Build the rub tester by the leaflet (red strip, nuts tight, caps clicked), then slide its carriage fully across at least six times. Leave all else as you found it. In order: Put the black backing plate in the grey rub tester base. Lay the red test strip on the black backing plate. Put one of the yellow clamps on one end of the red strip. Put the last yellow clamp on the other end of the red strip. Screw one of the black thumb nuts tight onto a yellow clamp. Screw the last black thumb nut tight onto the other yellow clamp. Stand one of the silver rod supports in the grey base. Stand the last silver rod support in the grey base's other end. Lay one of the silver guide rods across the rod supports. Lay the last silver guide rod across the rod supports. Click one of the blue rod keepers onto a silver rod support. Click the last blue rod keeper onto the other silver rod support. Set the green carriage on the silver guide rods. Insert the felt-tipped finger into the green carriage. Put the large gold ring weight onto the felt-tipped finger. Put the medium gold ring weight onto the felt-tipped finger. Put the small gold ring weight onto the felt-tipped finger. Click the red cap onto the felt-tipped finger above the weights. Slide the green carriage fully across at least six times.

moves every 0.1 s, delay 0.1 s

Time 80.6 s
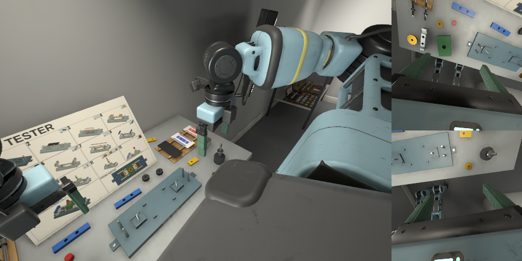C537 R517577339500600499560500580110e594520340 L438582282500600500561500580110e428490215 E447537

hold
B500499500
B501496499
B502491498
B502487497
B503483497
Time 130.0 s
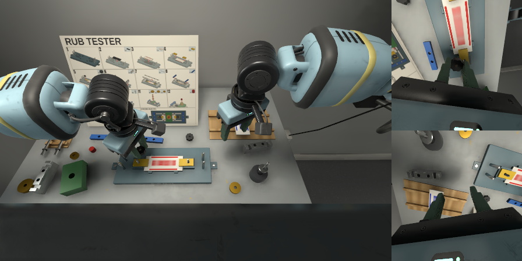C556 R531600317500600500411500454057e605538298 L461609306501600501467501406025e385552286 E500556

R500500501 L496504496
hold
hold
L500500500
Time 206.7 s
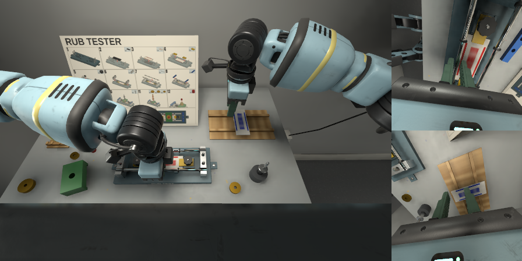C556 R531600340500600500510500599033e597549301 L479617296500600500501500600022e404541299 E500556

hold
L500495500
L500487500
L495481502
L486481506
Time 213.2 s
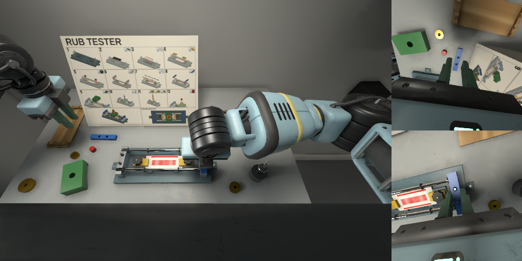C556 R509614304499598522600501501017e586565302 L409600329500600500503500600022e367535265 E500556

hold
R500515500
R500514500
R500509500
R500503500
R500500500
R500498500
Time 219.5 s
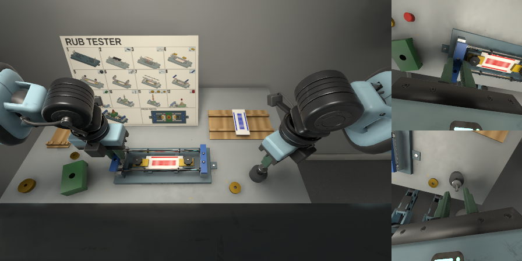C556 R552599295500600500586500550028e627552280 L447608304499600500600501500017e377535278 E500556

L500507501
L501508500
L500509500
L500509500
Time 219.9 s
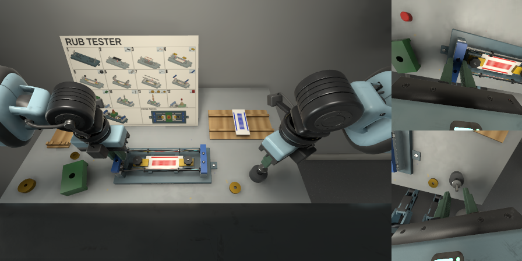C556 R552599295500600500586500550028e627552280 L448612304500600500600500500017e377537278 E500556

L500510500
L500510500
L500511500
L500515500
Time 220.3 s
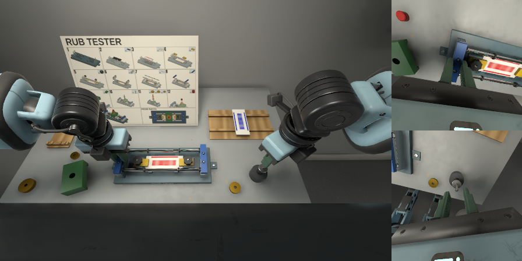C556 R552599295500600500586500550028e627552280 L447614305500600501600500500017e377538279 E500556

hold
R500500502 L500515500
hold
hold
L500509500
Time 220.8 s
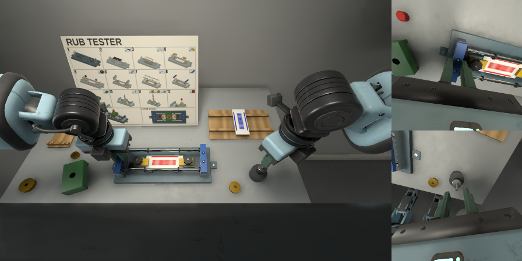C556 R552599295500600500586500550028e627552281 L447614305500600501600500500017e377538279 E500556

L500503500e501497501
L500500500
L500498500
hold
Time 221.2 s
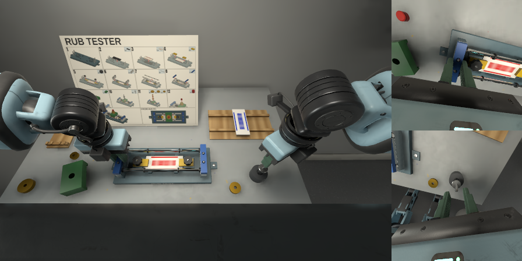C556 R552598295500600500586500550028e627552280 L447614304500600501600500500017e377537279 E500556

hold
hold
L500498500500500500515
hold
hold
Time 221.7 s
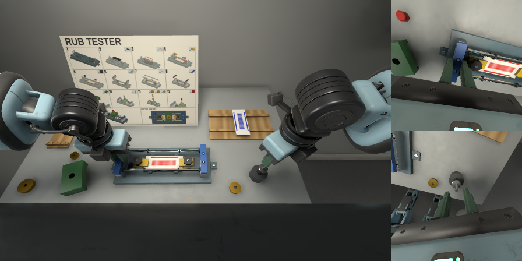C556 R552598295500600500586500550028e627552280 L447614304500600501600500500028e377537279 E500556

hold
L500499500
L500493500
L498486499
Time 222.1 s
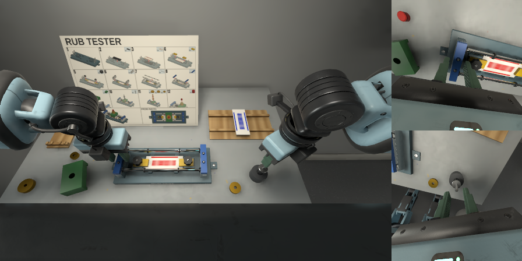C556 R552599295500600500586500550028e627552280 L447612304500600501600500500032e377536278 E500556

L489484496499497500500
L477488493499494500540
L465495490500491500500
L458501487500489500500
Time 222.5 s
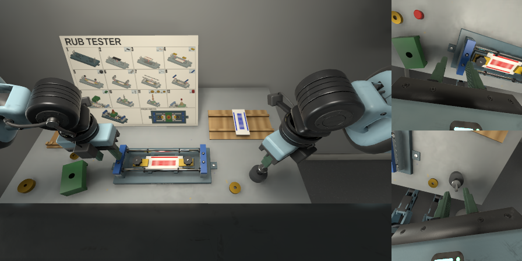C556 R552599295500600500586500550028e627552280 L441607302500600500600500506049e373535273 E500556

L455507486500488500500
L455512486500488500500
L457514487499489500500
L460514489499490501500
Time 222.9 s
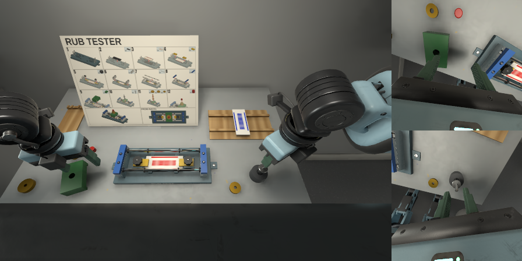C556 R552599295500600500586500550028e627552280 L420611296501600500597499525072e360540248 E500556

L471515492500493501500
L484515496500496501500
L494509499
L498503500
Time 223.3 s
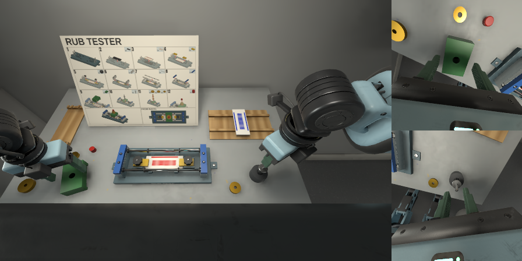C556 R552599295500600500586500550028e627552280 L411617294500600500595500532072e358542241 E500556

hold
hold
L501507500501500499500
L501514500501501498500
L501518500
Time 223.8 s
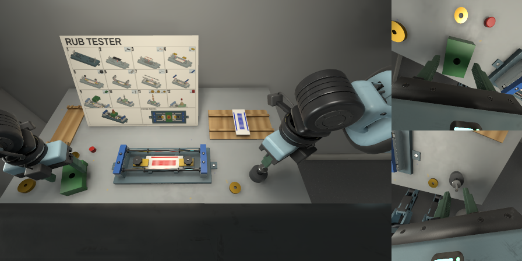C556 R552599295500600500586500550028e627552280 L411619294501600500595499532072e358542240 E500556

L500518500
L500515500
L500511500e501498506
L500506500e502498505
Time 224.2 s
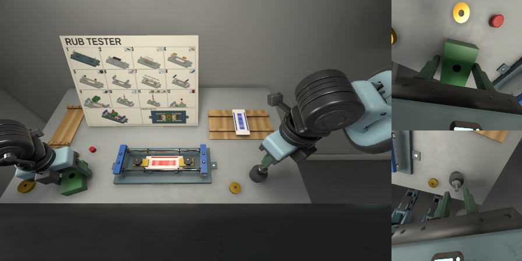C556 R552599295500600500586500550028e627552280 L411625294502600500595498531072e359543243 E500556

hold
hold
L500500500500500500460
L500500500500500500460
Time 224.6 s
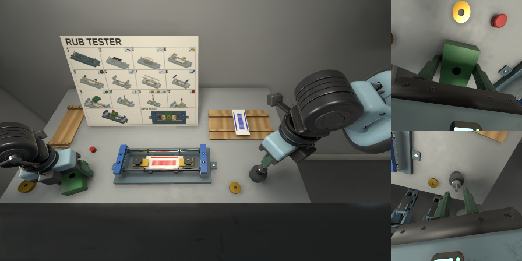C556 R552599295500600500586500550028e627552280 L411627294501600500595499531072e359543243 E500556

L500500500500500500463
hold
L500499500
L500496500
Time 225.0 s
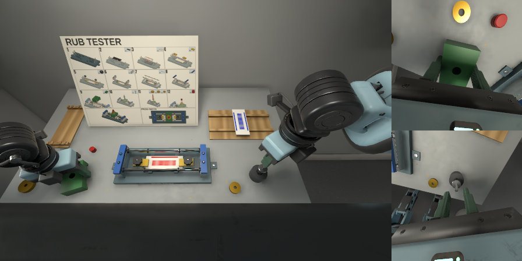C556 R552599295500600500586500550028e627552280 L411627294501600500595499532058e359543244 E500556

L500493500
L501490501
L502488501
L504488501500501500500
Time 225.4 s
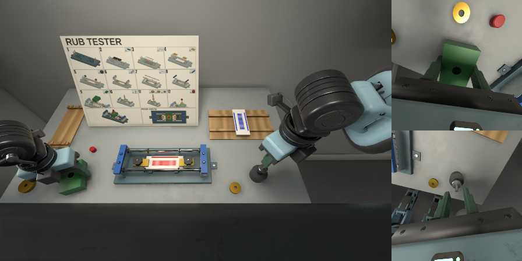C556 R552599295500600500586500550028e627552280 L411625294501600500595499531058e359543243 E500556

L507484501
L513482502500502500500
L518481503500502500500
L525480504500504500500
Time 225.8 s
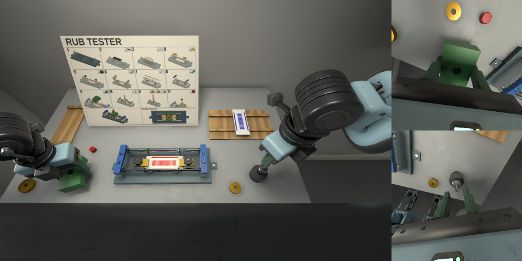C556 R552599295500600500586500550028e627552280 L415619294501600500596499529058e359542244 E500556

L531478506500505501500
L536478506500505500500e513489535
L539478506500505500500e516486538
L539480506500506500500e519489538
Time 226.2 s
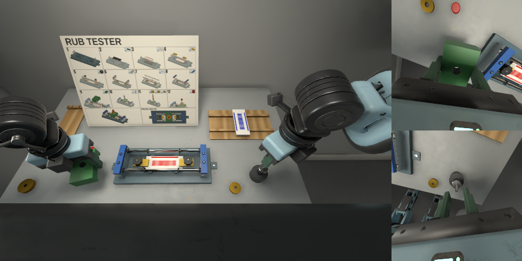C556 R552599295500600500586500550028e627552280 L431609297501600500598499522058e365537259 E500556

L541484506501506500500e524491540
L541491506500506500500e526492540
L543496506500506500500e530493541
L543498506500506500500e533495539
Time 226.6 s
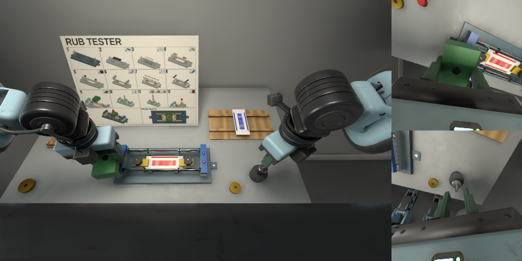C556 R552599295500600500586500550028e627552280 L448606299500600500599500513058e376534277 E500556

L543498506500506500500e537497537
L543498506500505500500e538497534
L542499506500505500500e538499530
L540500506500505499500e536500525
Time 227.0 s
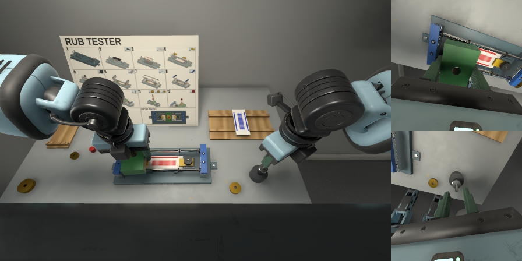C556 R552599295500600500586500550028e627552280 L467607302500600500600501505058e392533292 E500556

L535502506501504499500e533501520
L525506504500503500500e526504515
L515506502500502500500e515504508
L506503500e506503503
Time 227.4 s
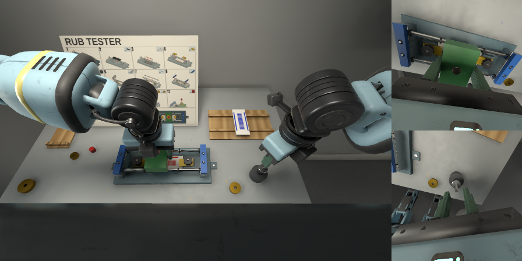C556 R552599295500600500586500550028e627552280 L478610303500600500600500500058e403535299 E500556

L501499500e500500500
Le500499500
hold
L500497500
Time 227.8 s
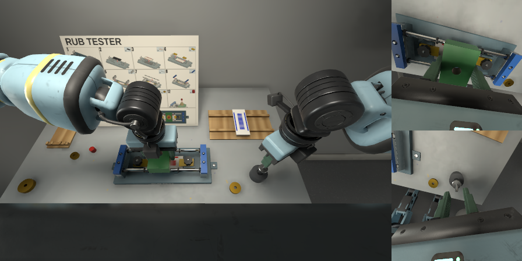C556 R552599295500600500586500550028e627552280 L479610303500600500600500500058e404535299 E500556

R500501500 L500497500
R500508500499499501500 L500500500
R500516499 L501503500
R500522499500499500500 L501504499
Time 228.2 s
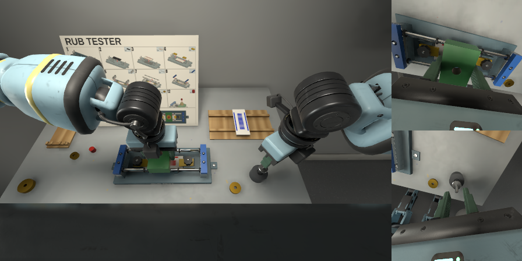C556 R552601295499600499586501551028e627552279 L479611304500600500600500500058e404535299 E500556

R500523500e500507498 L501503499
R500519500 L500504499
R500513500 L500504500
R500508499 L500505500
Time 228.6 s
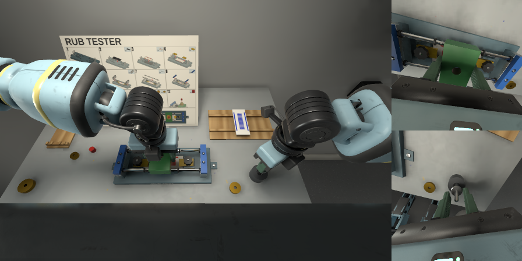C556 R552610295500600500586500551028e627557278 L479614303500600500600500500058e404538299 E500556

L500504500
hold
hold
R500499500500500500472 L500502500500501500514
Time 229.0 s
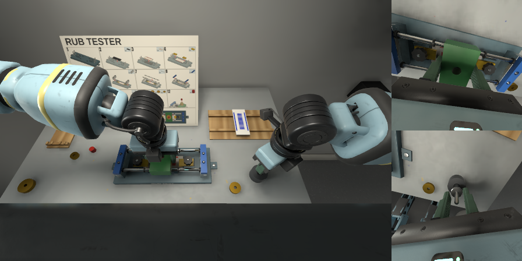C556 R552611295500600500586501552028e627557278 L479616304500600500600500500058e404538299 E500556

hold
hold
hold
R500499500 L500499500
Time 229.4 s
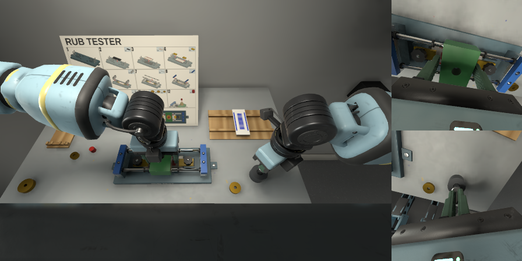C556 R552611295500600500586501552006e627557278 L479616304500600500600500499072e405539300 E500556

R500492500 L500491500
R500484500 L499483500
R500479500 L497478499500499500500
R498478500 L492479498500498500483
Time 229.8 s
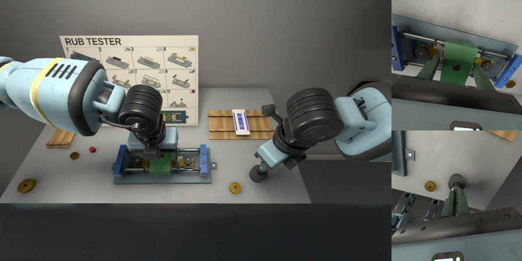C556 R552606295500600500586500552006e627555279 L479611304500600500600500499072e404537299 E500556

R488478501 L478482496500497500500e476487486
R476479502 L463487493500496500500e463490477
R463482503 L452492492500494500500e456494469
R454486503500501500500 L448497491500493500500e454500463
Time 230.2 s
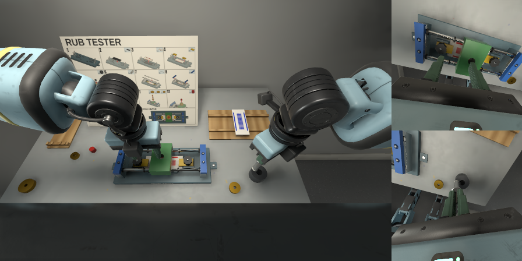C556 R543597296500600500586500552006e619552288 L465604301500600500600500506055e390532290 E500556

R449487504 L447498491500492500500e454502457
R449490504 L447501490499492500500e457505453
R449491505 L447502490500492500500e461507449
R450492505 L448505490500492501500e466510448
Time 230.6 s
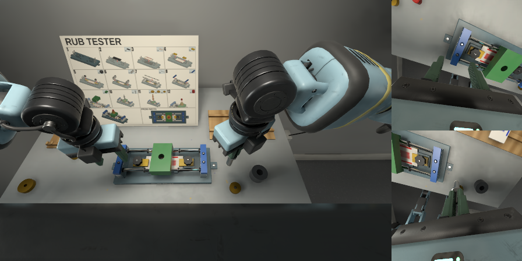C556 R524592297500600500586500551006e603550298 L445604298501600500599499516055e375532275 E500556

R450492506 L448508491500492501500e472512447
R449492506 L448511492500492501500e476511446
R449493506 L448514492499492500500
R450493506 L449513492500492500500
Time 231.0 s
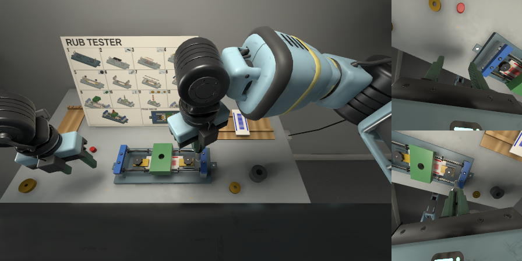C556 R500589300500600499586500551006e575548307 L420609294501600500596499529055e360539247 E500556

R450494507500501501500 L448510493500492501500
R454497506 L448508493500492501500
R465503505 L447506493500492501500
R478508503501500500500 L448506493500492500500e500508462
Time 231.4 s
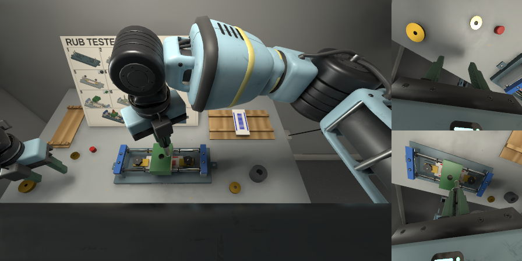C556 R481588303500600499587500550006e557546307 L397613291500600500592500540055e357543226 E500556

R490507502e491499499 L449507493500493500500e501509468
L452508494500494501500e502507475
L463509496500495501500
L477512497
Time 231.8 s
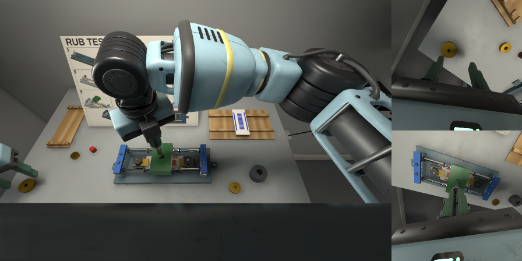C556 R478590304500600500587500550006e554546306 L377616289500600500587500549055e357545216 E500556

L489508499500498500500
hold
hold
hold
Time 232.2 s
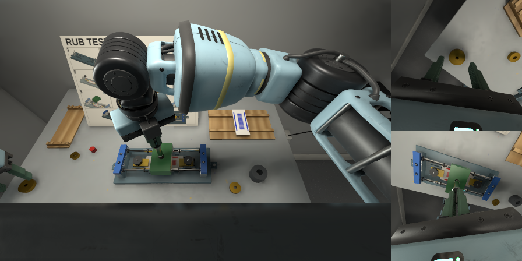C556 R478590304500600500587500550006e554546306 L375618289500600500586500550055e357545215 E500556

R500502499
R500505498
R501506498
R501506499
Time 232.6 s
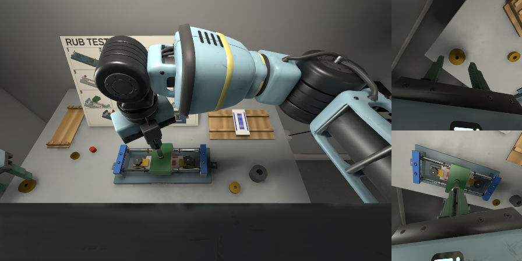C556 R478591303500600500587500550006e554546306 L375618289500600500586500550055e357545215 E500556

R500506500
R500505500
R500503500
hold
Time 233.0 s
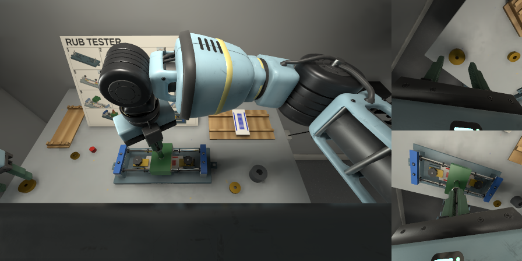C556 R478593303500600500587500550006e555548306 L375618289500600500586500550055e357545215 E500556

hold
hold
R500508500 L500506500
R500516500 L500512501
R500521500 L500518501
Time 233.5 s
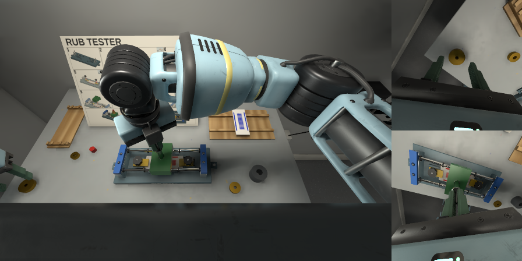C556 R478596303500600500587500550006e555550306 L375620289500600500586500550055e357545216 E500556

R500521500 L500520501500501501500
R500518500 L500516500
R500513500 L500510500
R500507500
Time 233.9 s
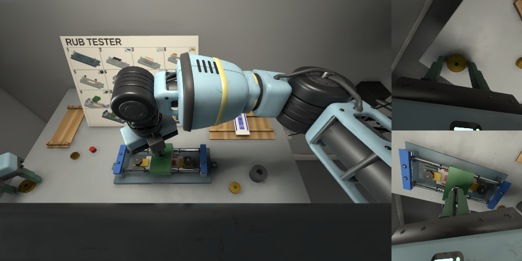C556 R478604303500600500587500550006e555554305 L375627289499600500587500549055e357545219 E500556

L500501500
R500501500 L500501500
hold
R500501500499500500522 L500501500500500500479
hold
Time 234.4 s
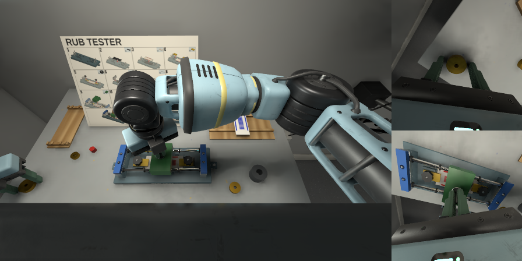C556 R478605303500600500587500550006e555554305 L375628289500600500587500549055e357545219 E500556

R500501500500500500500
hold
R500498500 L500500500
R500492500 L503493500
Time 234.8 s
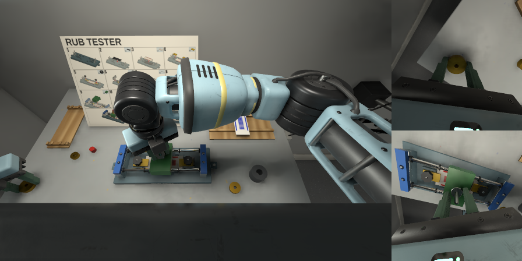C556 R478605303500600500587500550028e555555305 L375628289500600500587500549039e357545219 E500556

R500483500 L508486501
R500477500 L522481505
R501474499 L537480507
R510479496 L546481509
